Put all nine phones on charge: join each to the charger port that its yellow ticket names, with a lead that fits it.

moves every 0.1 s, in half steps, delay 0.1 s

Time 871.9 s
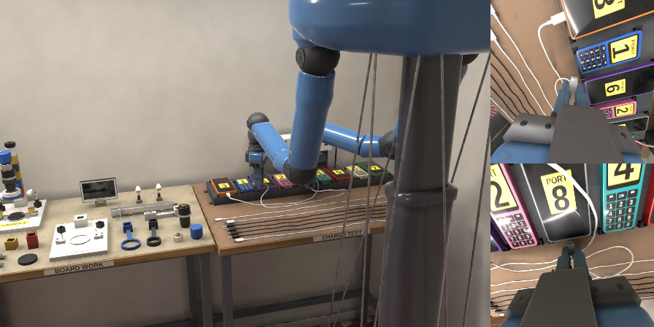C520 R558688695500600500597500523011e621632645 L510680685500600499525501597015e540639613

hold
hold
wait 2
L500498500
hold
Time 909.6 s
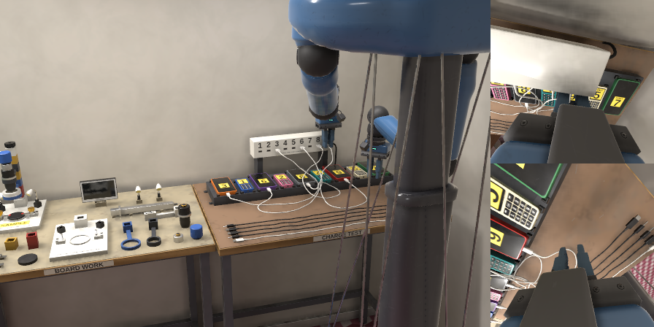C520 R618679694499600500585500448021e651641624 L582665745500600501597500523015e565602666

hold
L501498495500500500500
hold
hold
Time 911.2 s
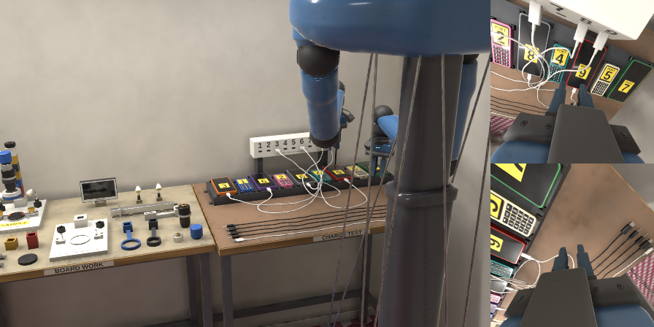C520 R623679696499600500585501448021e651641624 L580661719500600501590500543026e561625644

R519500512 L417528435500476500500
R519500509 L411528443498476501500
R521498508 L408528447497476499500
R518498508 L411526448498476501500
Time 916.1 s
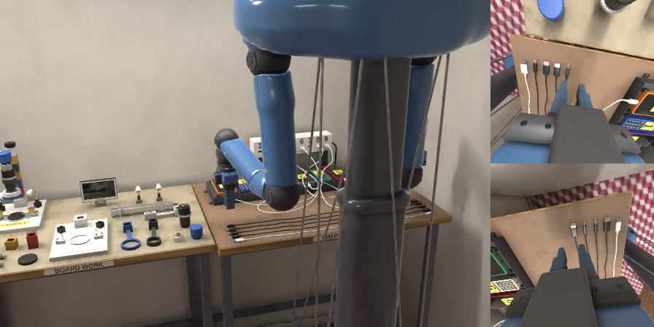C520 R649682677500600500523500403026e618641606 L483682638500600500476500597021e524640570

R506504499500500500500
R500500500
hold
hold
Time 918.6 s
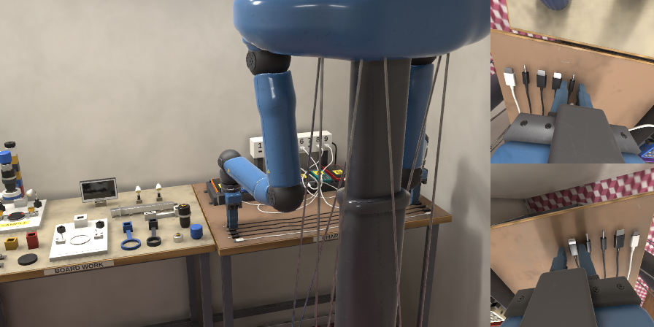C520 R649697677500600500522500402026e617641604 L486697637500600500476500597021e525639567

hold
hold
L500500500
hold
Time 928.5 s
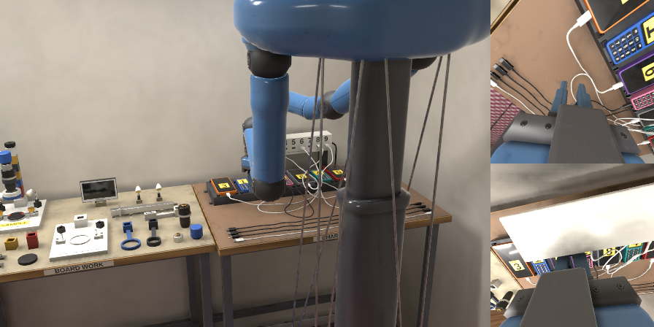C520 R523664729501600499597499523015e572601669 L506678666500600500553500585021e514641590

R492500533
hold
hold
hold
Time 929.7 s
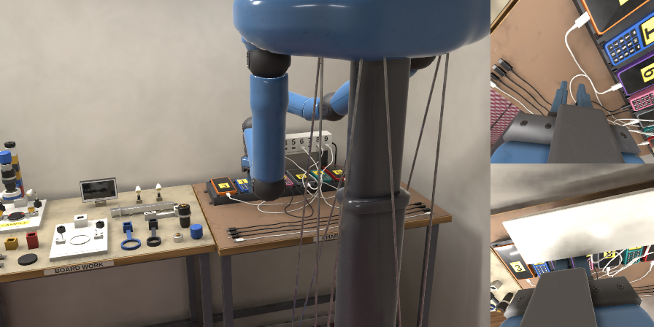C520 R523665731500600501597500523015e573604668 L506679667500600500553500585021e514641591

hold
hold
hold
hold
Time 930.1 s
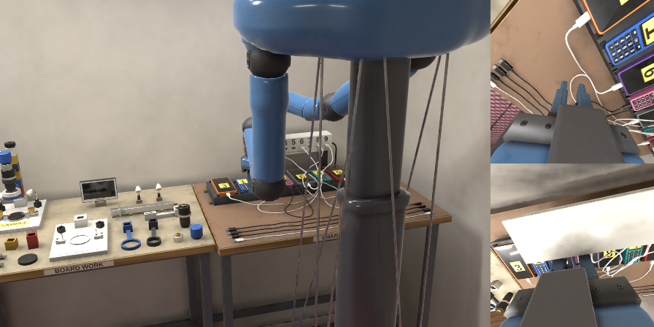C520 R523664730500600500597500523026e573604668 L506679667500600500553500585021e514641591

hold
hold
R503476489500502500500 L496500500500498500500
R506456471500506500500 L488500500
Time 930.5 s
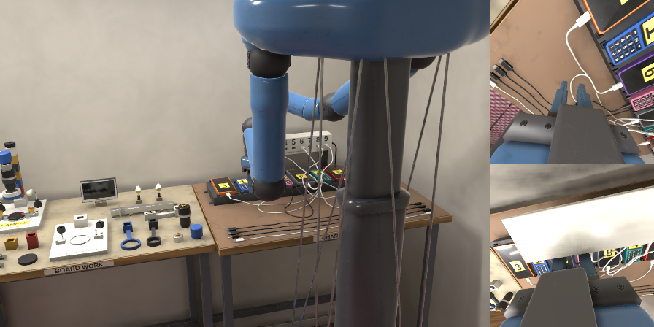C520 R523662729500600500597500523026e574605667 L506679667500600500552500585021e514641591

R514466441500514500500 L486498499
R526492415499520498500 L486498496
R546510413499524498500 L484500496
R563518426500524500500 L482500497
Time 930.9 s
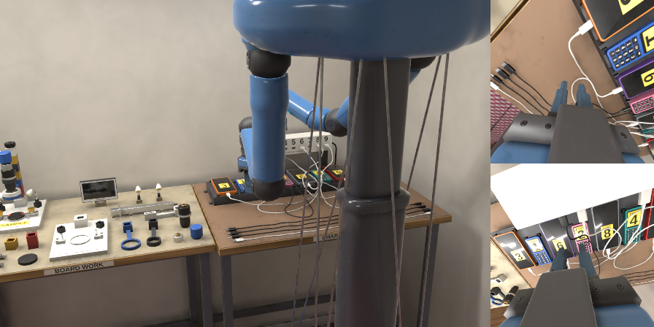C520 R529659714500600501600500510026e580619655 L502679667501600500552500585021e514641591

R581526448498524501500 L481500500
R592528467497524499500 L479500501
R597528482497524499500 L479500501
R596528490499526498500 L478500499
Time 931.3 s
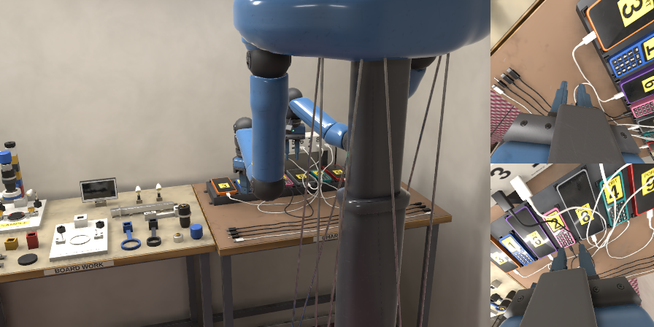C520 R547665706500600500600500491026e594631645 L498679667501600500552500585021e514641591

R597528491499524498500 L478500499
R599528490500524500500 L480498498
R597526487500524500500 L483498499
R597526482499524498500 L486500499
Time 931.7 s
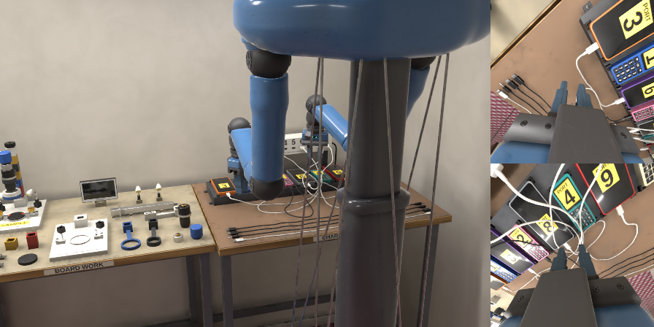C520 R569671703499600500596501473026e606637636 L493679666501600500552500585021e513641592

R596526478499524498500 L486500499
R594524475499524498500 L486500499
R589522473500522500500 L487500498
R582520470502520499500 L488500500
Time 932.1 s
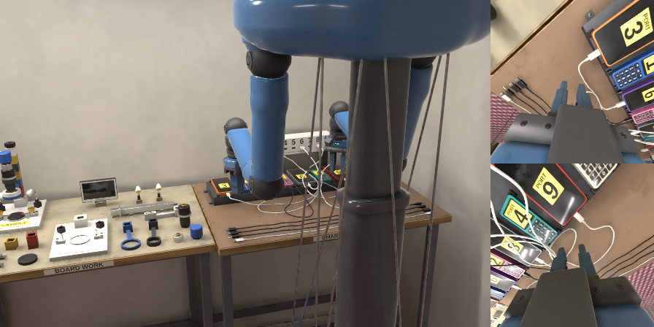C520 R589676698499600499590500456026e615640626 L490679666501600500552500585021e513641593

R567518472501518497500 L490500499
R548512479499514498500 L492498498
R524506490
R508502498 L498500501
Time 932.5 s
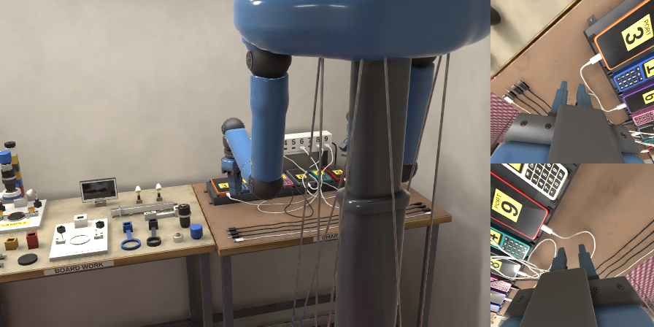C520 R600679693500600499585500447026e618641618 L489679666500600500552500585021e512641593

hold
hold
hold
B498494500
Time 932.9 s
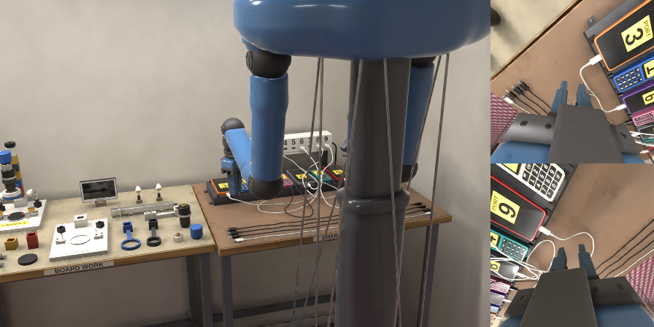C520 R600679693500600499585500448026e618641618 L489679666500600500552500585021e512641593

B496483500
B493472500
B491463500
B490458499
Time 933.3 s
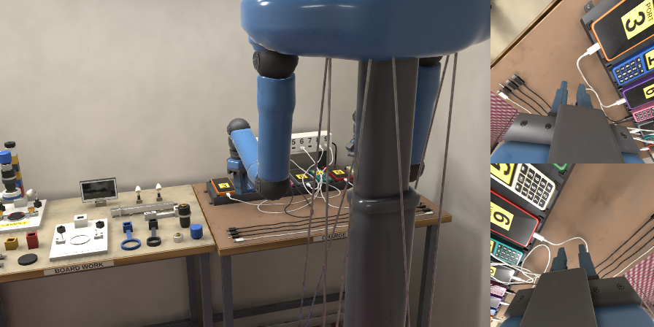C520 R611679693501600499585499448026e629641618 L499679666501600500552500585021e523641593

B489456499
B489458499
B491463500
B493471500
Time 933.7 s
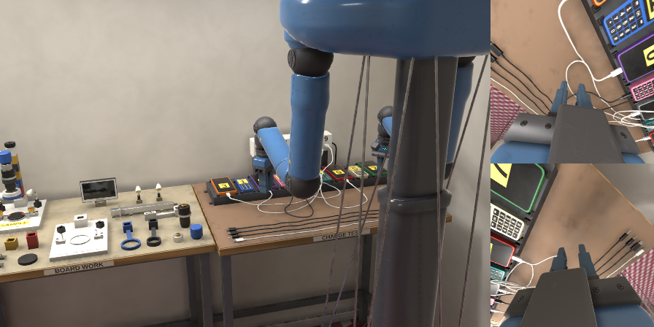C520 R632679693500600499585500447026e648641618 L520679666500600500552500585021e543641593

L496502500500500500500 B495481500
B498492500
hold
L493502500
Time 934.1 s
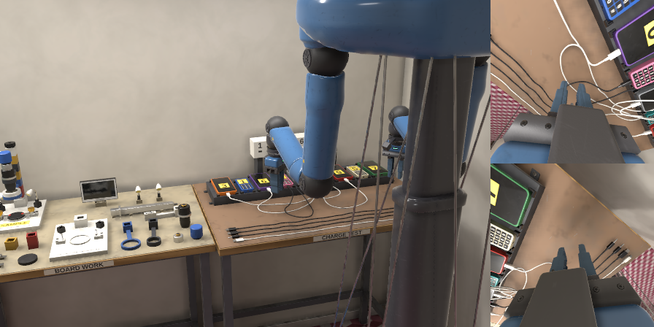C520 R637679693500600499585500447026e654641618 L525679666500600500552500585021e548641593

hold
hold
hold
R515500486500514500495 L483496480500488500505 B500500500
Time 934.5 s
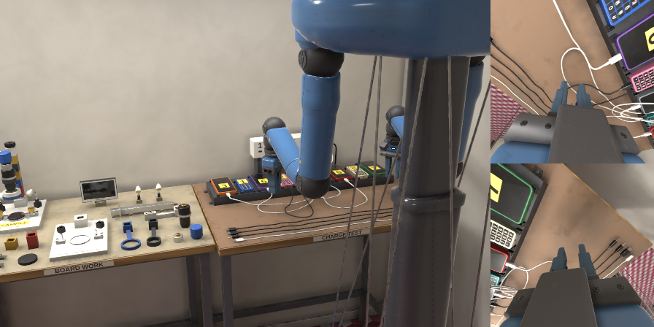C520 R636679693500600499585500447026e653641618 L524679666500600500552500585021e548641593

R521498473500528500500 L460498461500474500500
R521496469500534500500 L447500450500468500500
R521498469500534500500 L444498445500466500500
R526500469500534500500 L444498445500466500500
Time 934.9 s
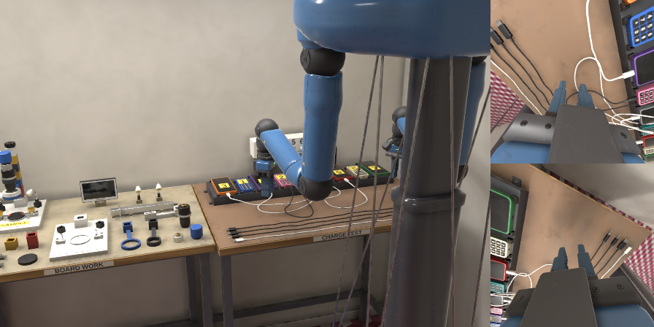C520 R640679687500600499571500429021e655641612 L513679656501600500532500595026e549641588

R527500470500534500500 L448500447498466501500
R527500470500534500500 L449500449499466503500
R526502469500534500500 L448500447499466503500
R524502470502534499500 L445502446500464500500
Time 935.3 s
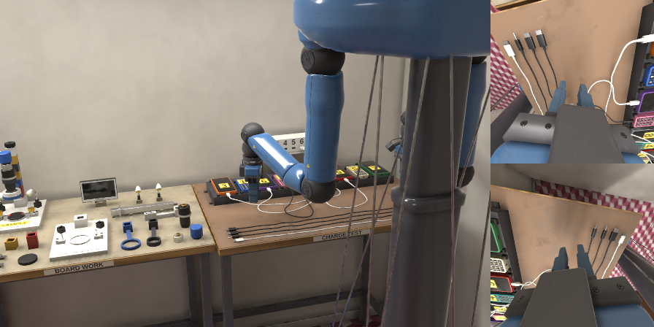C520 R646679680499600500550500413021e656641604 L502679645500600500506500600026e550641585

R524502470501534497500 L442504446500464500500
R524504470499534498500 L445506446498466501500
R525508471500532500500 L449508449498470501500
R523516472500522500500 L458514460498480501500
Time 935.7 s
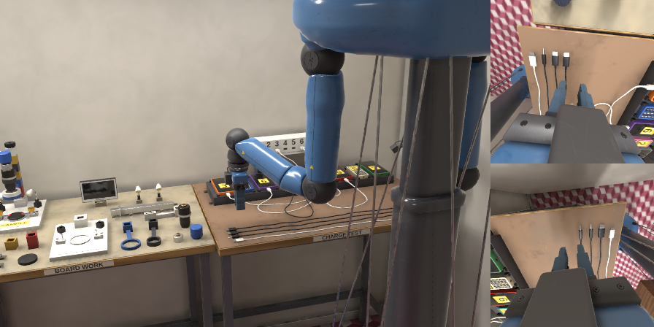C520 R651680674500600500526500403021e656640596 L490680633500600500481500598026e550641585

R520522474500510500500 L468518470499490503500
R511516487 L483514482
R504504495 L494504494500500500500
hold
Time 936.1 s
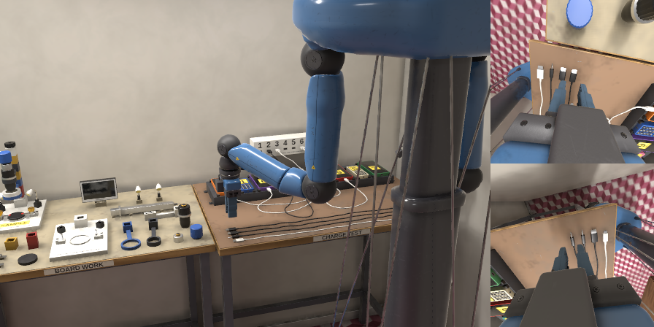C520 R654683670500600500522500402021e655640592 L485683629500600500476500597026e550641585

R500500500
hold
hold
R488522500500498500500 L516516507
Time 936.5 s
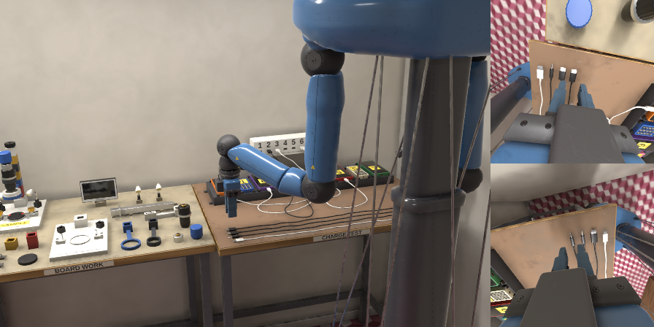C520 R654683670500600500522500402021e655640592 L485683629500600500476500597026e550641585

R477544500 L529532513500498500500
R483548499 L533536517
R495540499 L531536517
R500532500500500500500 L519538509
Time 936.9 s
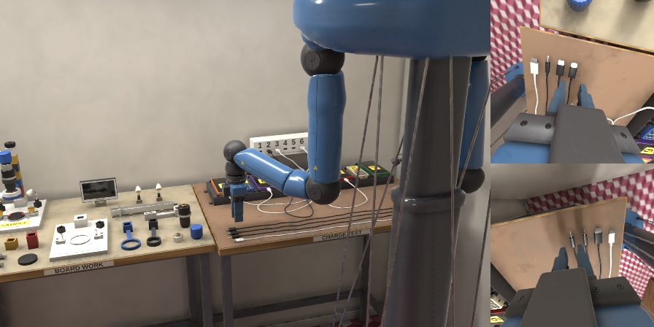C520 R651692670500600500523500403021e656639590 L492690632500600500476500597026e553641582

R500526500 L506538503
R500520500 L501532502
R500514500 L499520503
L497510511
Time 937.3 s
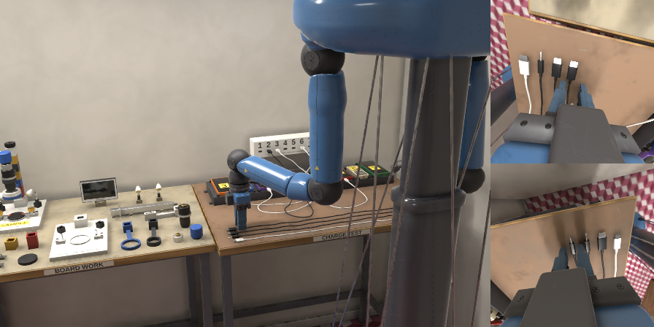C520 R651697670500600500523500403021e656639590 L493697633500600500476500597026e554641582

L496502516
L499498503
L502498487
L494500485
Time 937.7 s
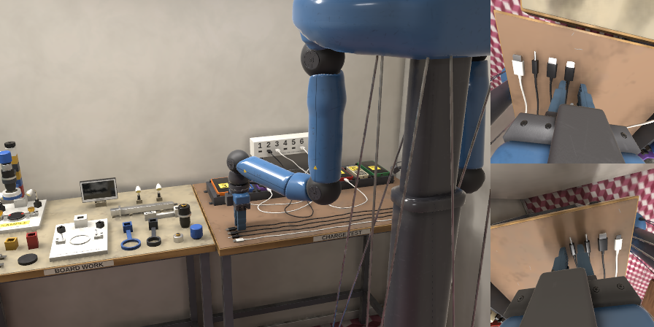C520 R651697670500600500523500403021e656639590 L493697634500600500476500597026e554641582

L482500490
L476500491
L475500494
L485500497
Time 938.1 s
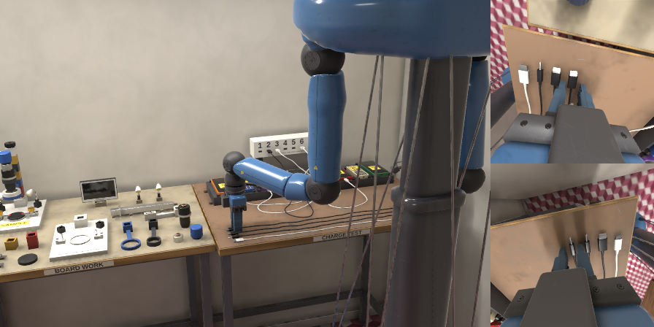C520 R651697670500600500523500403021e656639590 L488697632500600500476500597026e552641584

L495500499
hold
hold
R500500500500500500479 L500500500500500500474
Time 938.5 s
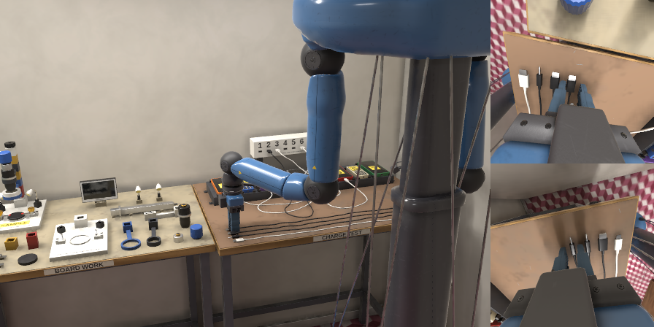C520 R651697670500600500523500403021e656639590 L487697632500600500476500597026e551641584

hold
hold
hold
hold
